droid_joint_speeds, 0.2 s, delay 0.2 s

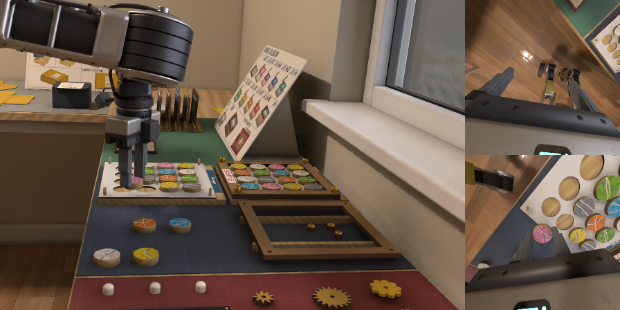R joints 81 48 -98 117 -102 80 -48, 374 -171 56, 0 0 -100, 88 48 0, 36. L joints -25 126 38 128 -60 76 -126, 324 240 249, 0 0 -100, 0 -100 0, 110. Torso joints 365. Base. Camera -91 -1027 384, 61 74 -27, 78 -62 7

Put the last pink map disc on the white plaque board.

[0.05, -0.20, -0.03, -0.28, 0.08, -0.03, -1.85, 0.76, 0.00, 0.00, 0.00, 0.00, 0.00, 0.00, 0.00, 0.00, 0.000, 0.000, 0.000, 0.00]
